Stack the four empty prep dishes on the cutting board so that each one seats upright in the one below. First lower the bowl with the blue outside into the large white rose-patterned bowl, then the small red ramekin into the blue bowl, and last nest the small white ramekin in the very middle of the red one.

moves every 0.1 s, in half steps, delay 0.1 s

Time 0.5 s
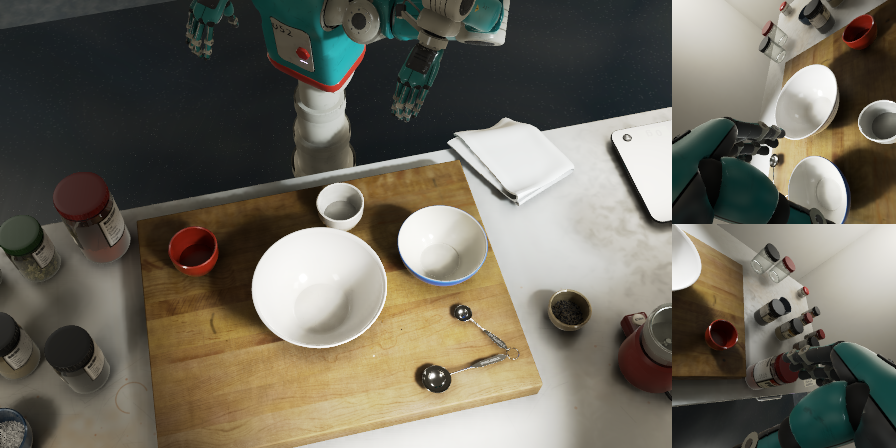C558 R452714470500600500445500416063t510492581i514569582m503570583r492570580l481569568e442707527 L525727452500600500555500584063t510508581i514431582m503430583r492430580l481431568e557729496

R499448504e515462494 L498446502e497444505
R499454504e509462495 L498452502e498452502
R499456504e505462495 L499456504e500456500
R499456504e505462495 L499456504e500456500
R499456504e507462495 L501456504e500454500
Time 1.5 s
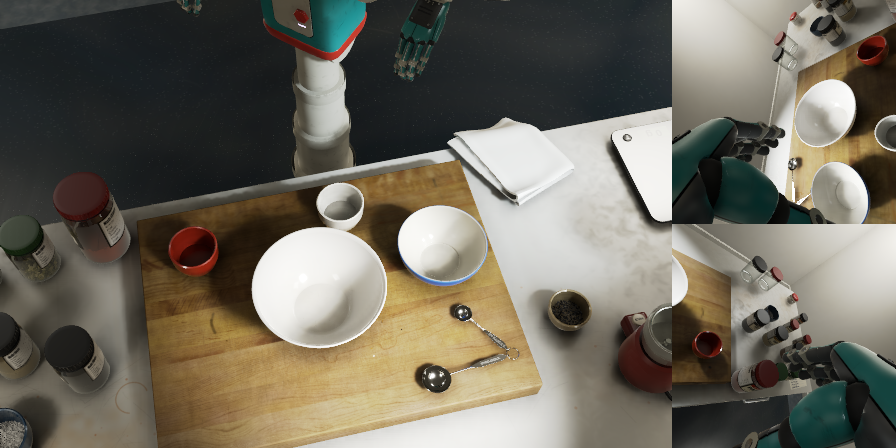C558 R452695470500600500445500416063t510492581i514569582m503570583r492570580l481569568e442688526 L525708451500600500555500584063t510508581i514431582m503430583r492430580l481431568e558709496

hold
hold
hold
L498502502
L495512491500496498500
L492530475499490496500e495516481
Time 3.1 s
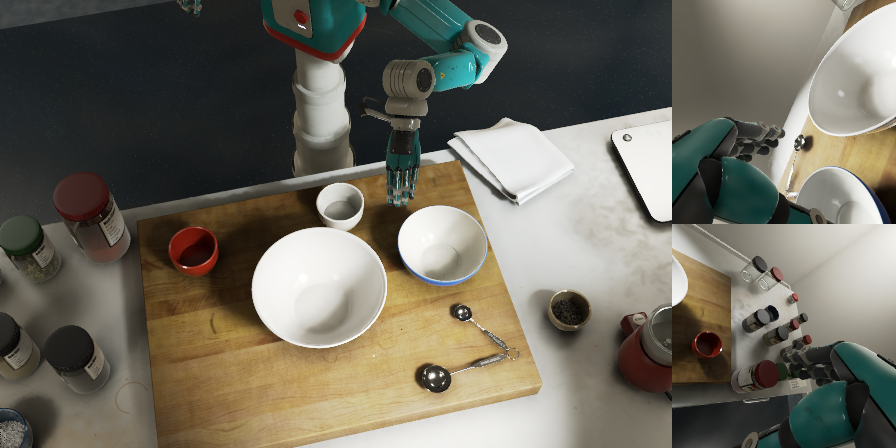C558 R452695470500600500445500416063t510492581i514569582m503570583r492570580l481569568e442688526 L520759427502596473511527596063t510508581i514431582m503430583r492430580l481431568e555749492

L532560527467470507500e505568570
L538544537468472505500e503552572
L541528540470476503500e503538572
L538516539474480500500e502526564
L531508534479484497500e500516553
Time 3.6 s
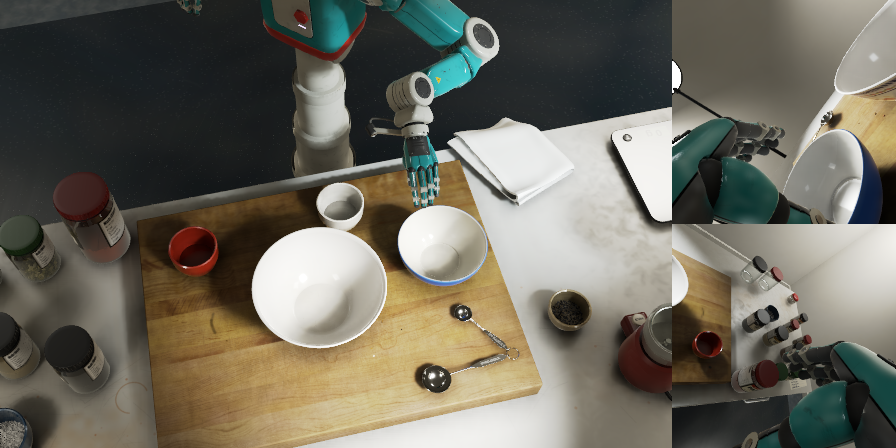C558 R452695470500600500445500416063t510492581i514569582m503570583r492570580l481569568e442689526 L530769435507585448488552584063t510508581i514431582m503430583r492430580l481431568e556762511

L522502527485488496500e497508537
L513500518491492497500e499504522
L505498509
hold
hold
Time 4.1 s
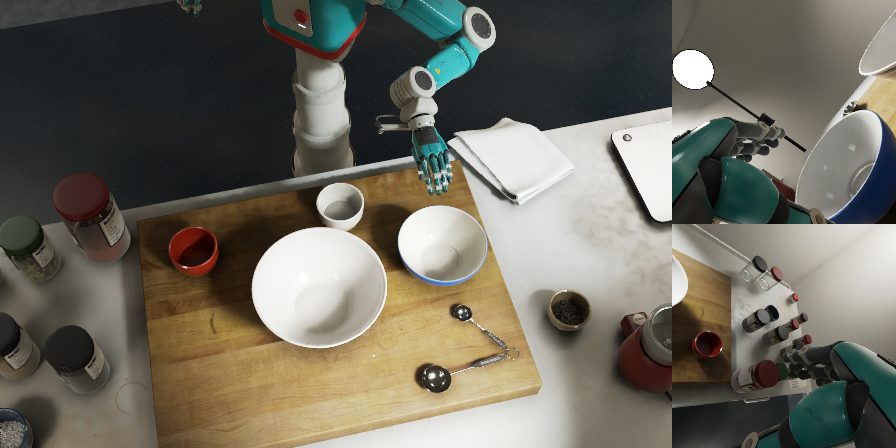C558 R452695470500600500445500416063t510492581i514569582m503570583r492570580l481569568e442688526 L534770439512581443484559579063t510508581i514431582m503430583r492430580l481431568e556763517

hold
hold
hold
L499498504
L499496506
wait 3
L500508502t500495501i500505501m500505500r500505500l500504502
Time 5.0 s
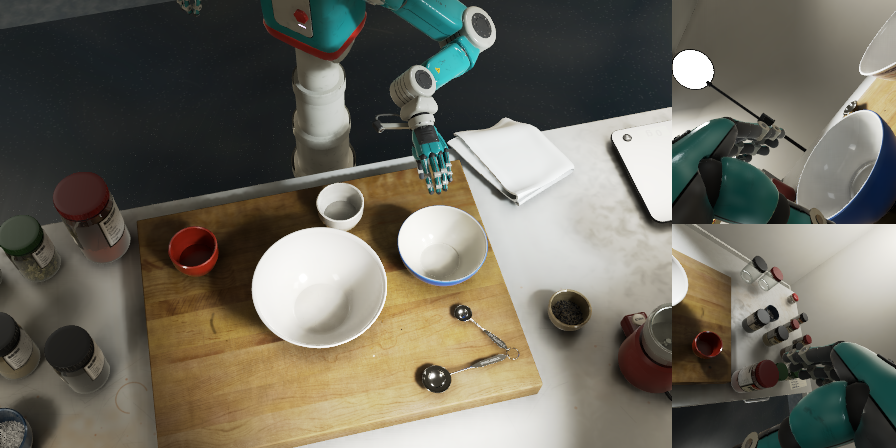C558 R452695470500600500445500416063t510492581i514569582m503570583r492570580l481569568e442688526 L534769439512581443484559579063t510508581i514431582m503430583r492430580l481431568e556763517

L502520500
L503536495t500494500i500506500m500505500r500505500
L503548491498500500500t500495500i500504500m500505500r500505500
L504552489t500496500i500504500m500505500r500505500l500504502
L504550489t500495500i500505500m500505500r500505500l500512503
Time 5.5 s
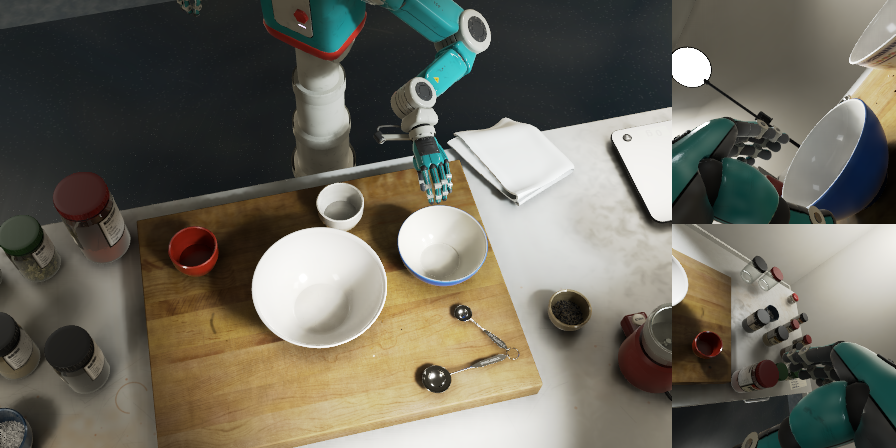C558 R452695470500600500445500416063t510492581i514569582m503570583r492570580l481569568e442688526 L535778437512581442483559579052t510500582i514438583m503437583r492437580l481435570e553767519

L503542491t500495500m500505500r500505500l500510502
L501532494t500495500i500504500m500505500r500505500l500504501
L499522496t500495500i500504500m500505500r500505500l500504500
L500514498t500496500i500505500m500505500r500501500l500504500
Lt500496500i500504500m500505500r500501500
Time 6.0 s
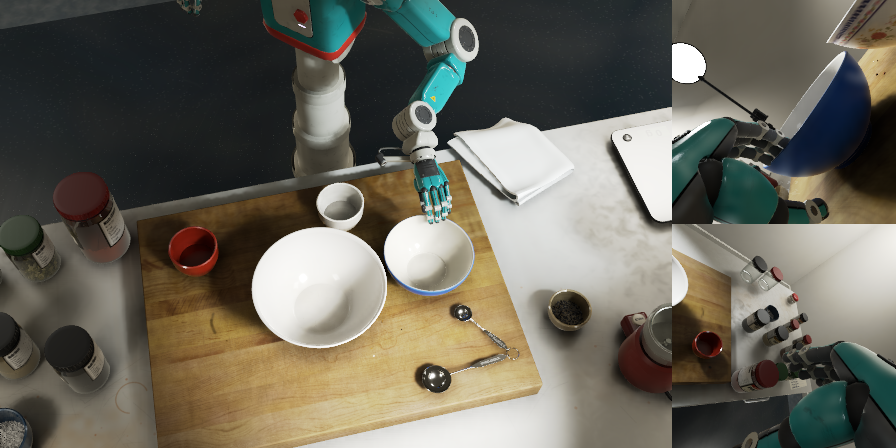C558 R452695470500600500445500416063t510492581i514569582m503570583r492570580l481569568e442688526 L535787434512580442484559579040t510494582i514444583m503444583r491441580l481445572e549770519

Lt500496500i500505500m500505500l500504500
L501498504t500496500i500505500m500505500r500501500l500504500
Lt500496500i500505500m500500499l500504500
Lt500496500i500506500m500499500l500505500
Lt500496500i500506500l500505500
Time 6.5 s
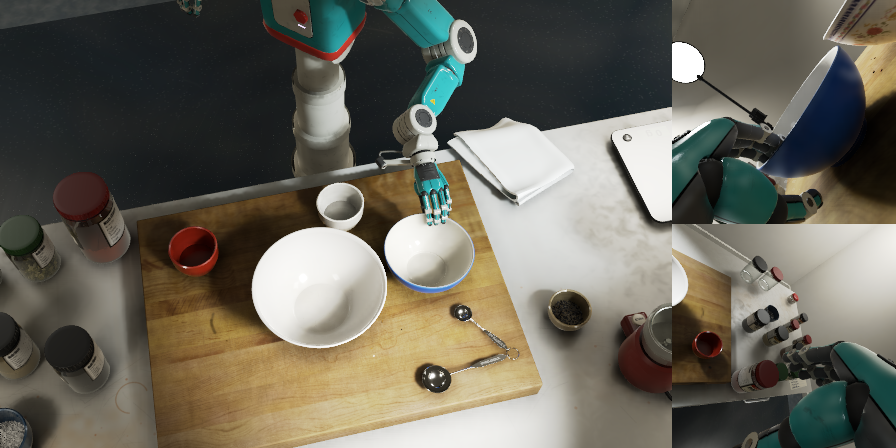C558 R452695470500600500445500416063t510492581i514569582m503570583r492570580l481569568e442688526 L535788434512581442484559579028t510488582i514452583m503448583r492441580l481453572e549771519

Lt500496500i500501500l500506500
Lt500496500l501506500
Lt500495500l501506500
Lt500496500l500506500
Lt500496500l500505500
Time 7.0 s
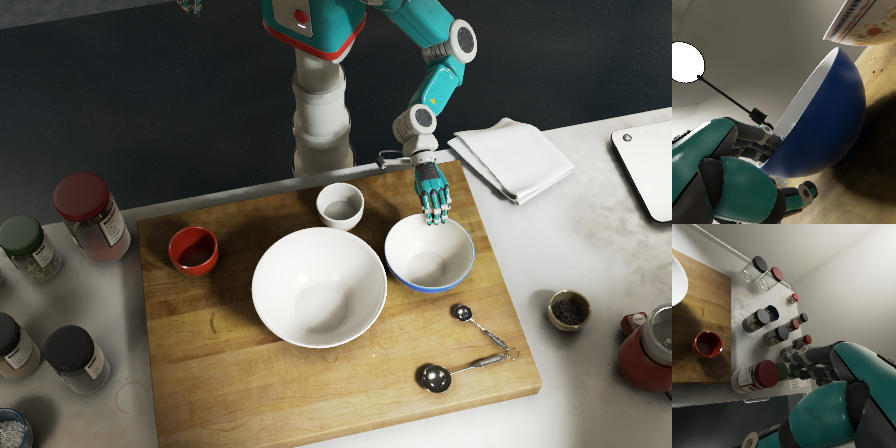C558 R452695470500600500445500416063t510492581i514569582m503570583r492570580l481569568e442688526 L535788434512581442483559579021t510481582i514452583m503447583r492441580l482462572e549771519

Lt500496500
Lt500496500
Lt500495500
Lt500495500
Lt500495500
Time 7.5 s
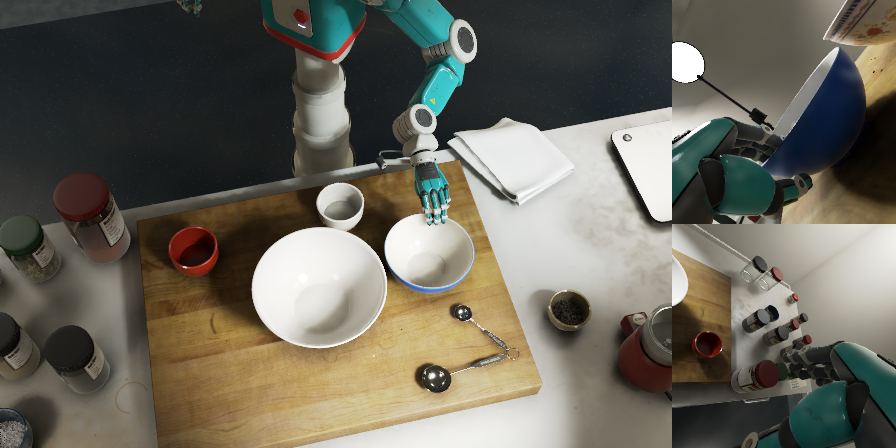C558 R452695470500600500445500416063t510492581i514569582m503570583r492570580l481569568e442688526 L535788434512581442483559579015t510475582i514452583m503447583r492441580l482466572e549771519

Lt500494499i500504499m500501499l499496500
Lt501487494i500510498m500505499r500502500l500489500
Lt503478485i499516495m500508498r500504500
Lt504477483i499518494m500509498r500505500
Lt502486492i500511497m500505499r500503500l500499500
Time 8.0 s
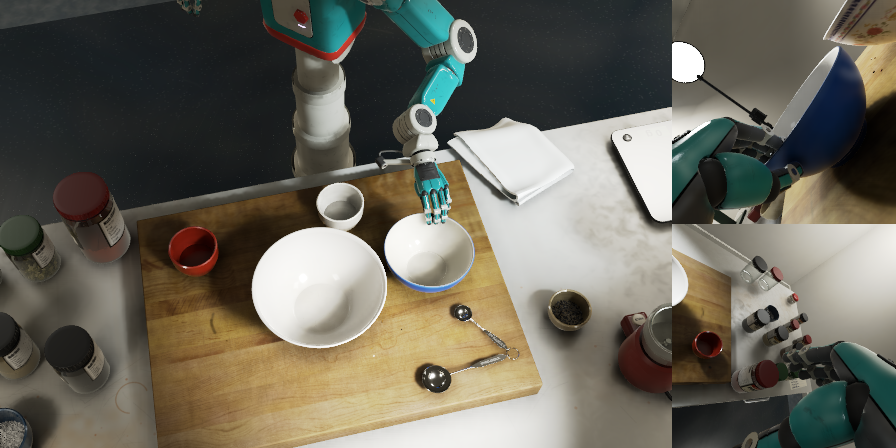C558 R452695470500600500445500416063t510492581i514569582m503570583r492570580l481569568e442688526 L535788434512581442483559579001t510464578i514456583m503451582r492443580l482457573e549771519

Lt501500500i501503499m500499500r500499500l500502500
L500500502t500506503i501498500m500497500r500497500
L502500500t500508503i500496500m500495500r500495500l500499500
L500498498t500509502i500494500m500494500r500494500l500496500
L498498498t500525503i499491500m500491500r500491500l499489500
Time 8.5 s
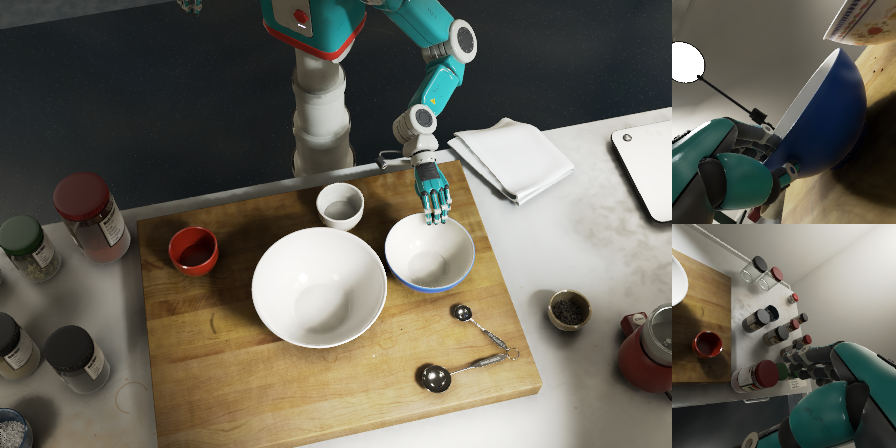C558 R452695470500600500445500416063t510492581i514569582m503570583r492570580l481569568e442688526 L536788434512581442483559579005t511465579i514452583m503447582r492440580l482457573e549771518

L493500497500502500500t499530503i500496500m500496501r500496500l500491500e504496489
L489500494500504500500t500532502i499500500m500501501r500502500
L484502490500506500500t501531501m500507500r500507500l501495499
L482498491500506500500t500506500i500502500m500507500r500509500
L481498493500506500500t500493501r500509500
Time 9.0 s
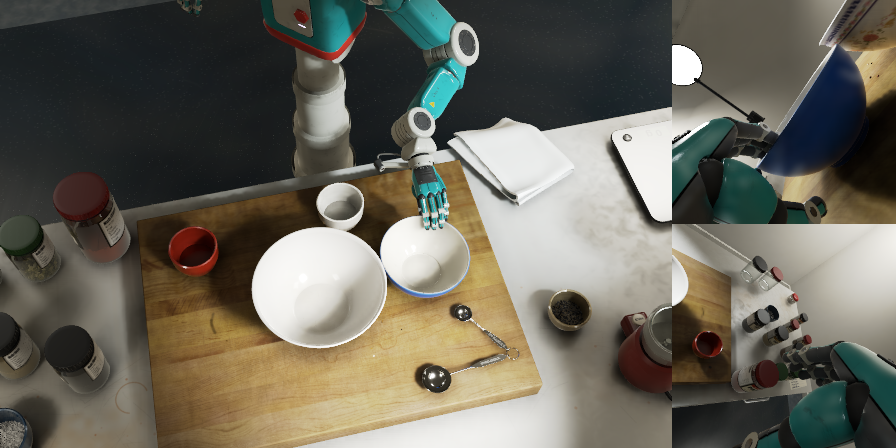C558 R452695470500600500445500416063t510492581i514569582m503570583r492570580l481569568e442689526 L533789431510581442486559580043t510500581i513448583m503446583r492439580l481448572e549770515

L485496494r500508500l501499500
L491498497500504500500t500493501
L496498501t500497500r500505500
Ll502497500
Lr499505500
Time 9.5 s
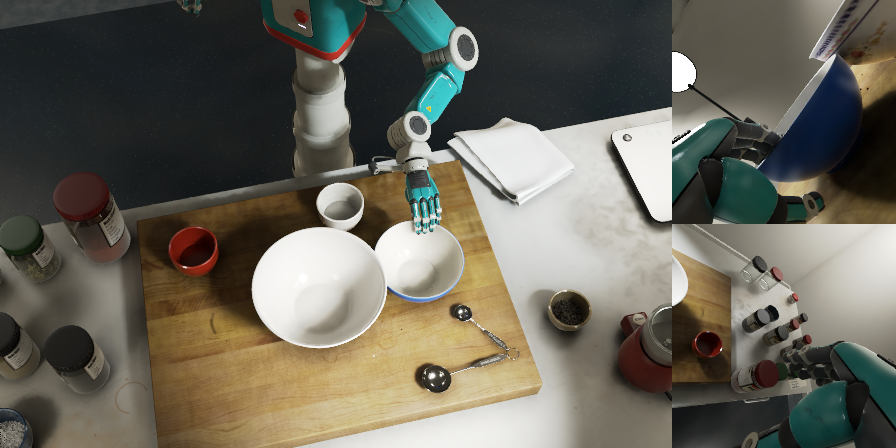C558 R452695470500600500445500416063t510492581i514569582m503570583r492570580l481569568e442688526 L530788430508581442488559580031t510489582i514449583m503449583r492446581l480449573e549770514

Ll503496499
Li500494500m500494500r500495500
Li500490500m500490500r501487499
Lr502485498
hold
Lr500499500
Lr499505501
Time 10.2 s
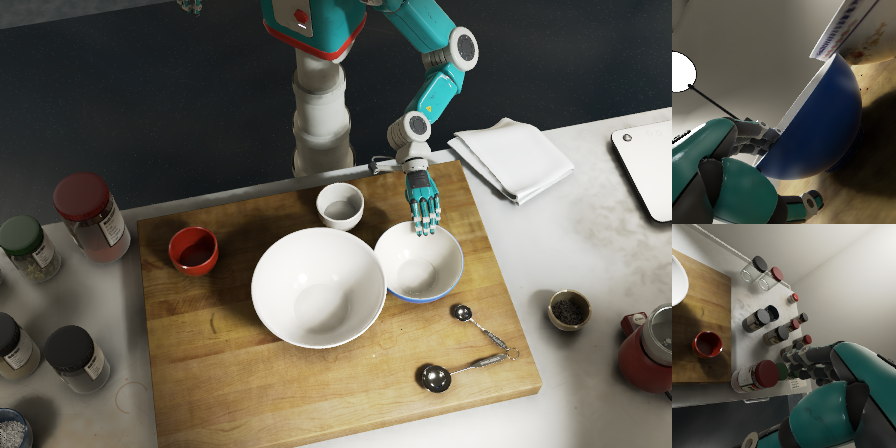C558 R452695470500600500445500416063t510492581i514569582m503570583r492570580l481569568e442688526 L530788430508581442488559580040t510489582i514439583m503439583r493431579l482447572e549770514

hold
hold
Lr500502501
hold
Lr500501500
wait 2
L499492504
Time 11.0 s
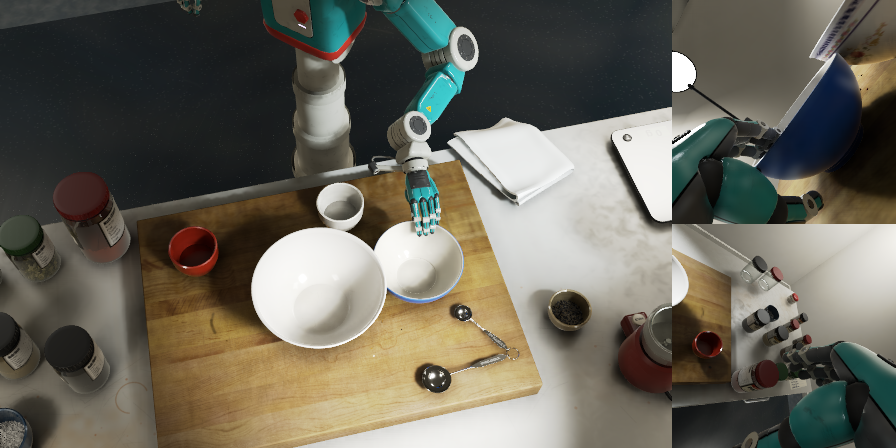C558 R452695470500600500445500416063t510492581i514569582m503570583r492570580l481569568e442688526 L530788430508581442488559580041t510490582i514439583m503439583r492438581l482447572e549770514

L501486504
L501478504
L496474503500502500500
L487482496500504500500r500499500
L482494489500506500500
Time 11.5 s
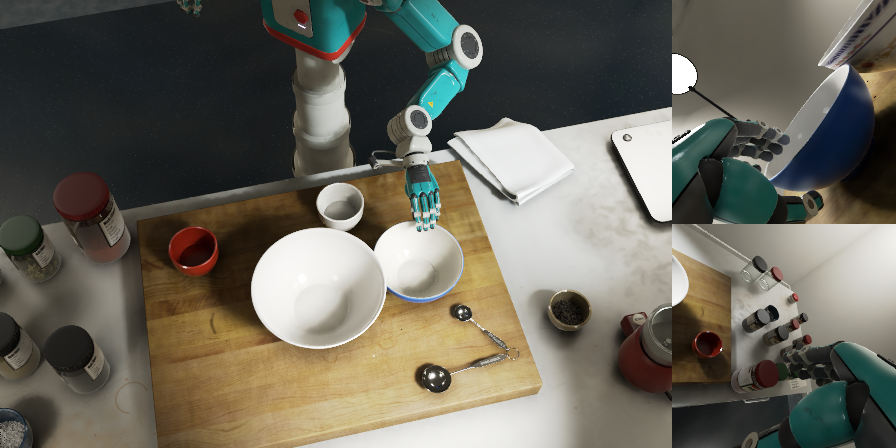C558 R452695470500600500445500416063t510492581i514569582m503570583r492570580l481569568e442688526 L529784429507581442489559580041t510490582i514439583m503439583r492438580l483446572e551769512

L484508488498506500500
L487518492
L491520497500502500500r499500500
L498514502
L499506504
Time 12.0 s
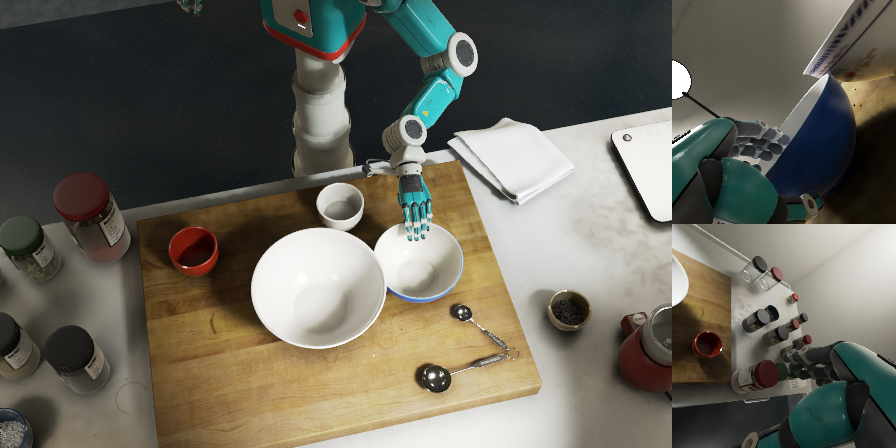C558 R452695470500600500445500416063t510492581i514569582m503570583r492570580l481569568e442688526 L527788427506581441492559580041t510490582i514439583m503439583r492437581l483446572e548770510

L499502504
hold
hold
Lt500496500i500504500m500505500r500504500l498506501
hold
Li500504500m500505500r500504500l499505500
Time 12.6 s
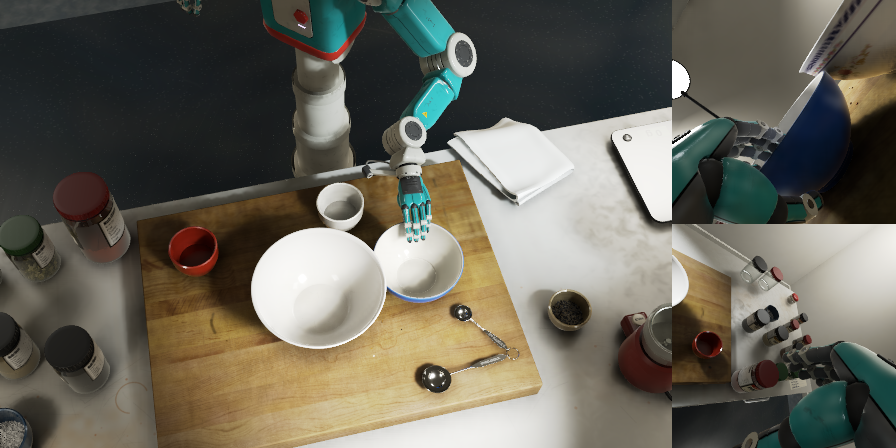C558 R452695470500600500445500416063t510492581i514569582m503570583r492570580l481569568e442688526 L526788427505581441492559580037t510488582i514441583m503441583r491439581l482448572e548771510

Lt500497500i500504500m500505500r500504500l500504500
Lt500497500i500504500m500505500r500505500l500505500
Lt500496500i500504500m500505500l500505500
Lt500496500i500505500m500505500r500505500l500505500
Lt500496500i500505500m500506500r500505500l500504500
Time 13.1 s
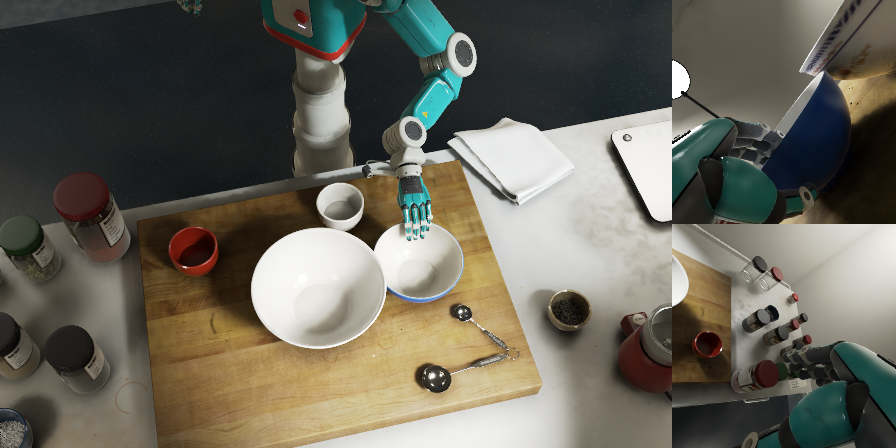C558 R452695470500600500445500416063t510492581i514569582m503570583r492570580l481569568e442688526 L526788427505581441492559580025t510483582i514447583m503449583r491445581l482456572e548771510

Lt500496500i500506500m500506500r500505500l501500500
L501498504t500496500i500506500m500506500r500505500
R499500506 Lt500501500i500506500m500506500r500506500
Li500506500m500506500r500506500l500501500
Li500506500m500506500r500506500
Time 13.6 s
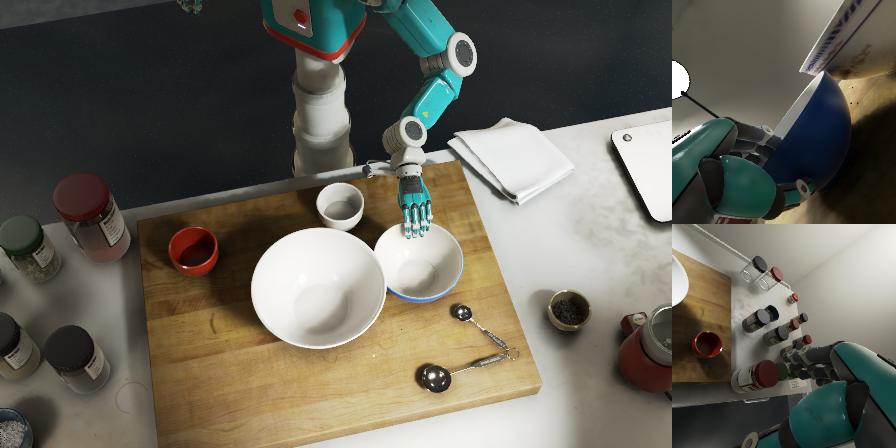C558 R452695470500600500445500416063t510492581i514569582m503570583r492570580l481569568e442688526 L527788427505581441492559580014t510481583i514456583m503458583r491454581l482455572e548771511

Li500506500m500506500r500506500
Li500506500m500506500r500506500
Li500507500m500505500r500506500
Lt500493498i500506498m500503498r500510500
Lt502482494i499508496m500505497l500502499
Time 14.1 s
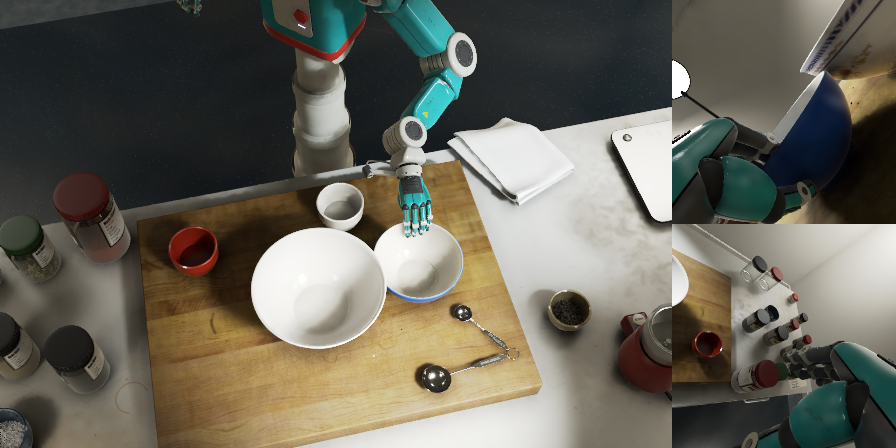C558 R452695470500600500445500416063t510492581i514569582m503570583r492570580l481569568e442688526 L527788427505581441492559580007t510482582i514465583m503465584r491462581l482456573e548771510

Lt503473487i499512493m500507495r501506497l500502499
Lt504472485i499512493r502509496
Lt504471483i500513492m501508495r502509496
Lt504471482i500515491r502508496
Lt504471482i500516490m502509495r503510495l501501500
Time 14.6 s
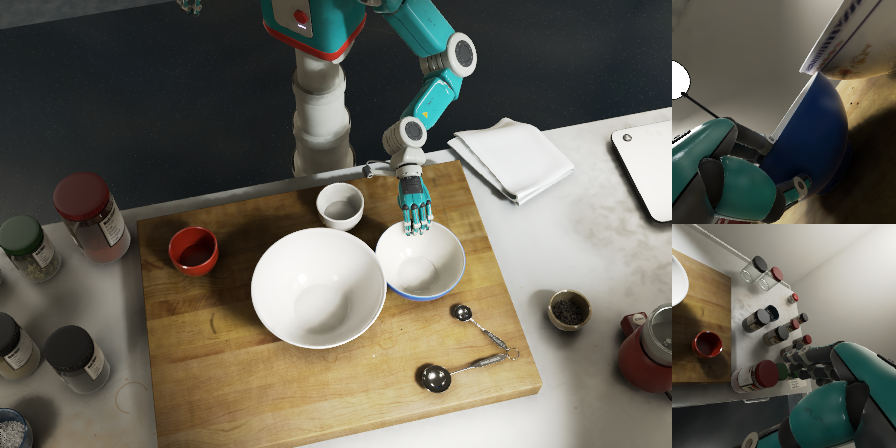C558 R452695470500600500445500416063t510492581i514569582m503570583r492570580l481569568e442688526 L527788427506581441492559580001t510477581i513466582m501467582r490466582l481458572e548771511

hold
Lm502508495
hold
hold
L507492507
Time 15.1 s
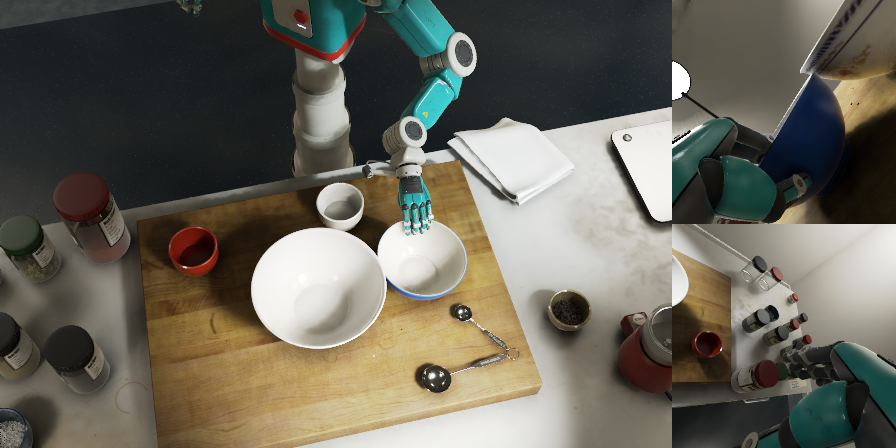C558 R452695470500600500445500416063t510492581i514569582m503570583r492570580l481569568e442688526 L527788427506581441492559580000t511477581i513467581m501467581r489467581l480459572e548771511

L513484508t503471482i499515491m502507497l502501500
L520468509
L522452511e532466495
L515430508e534458487
L501410504e529456477
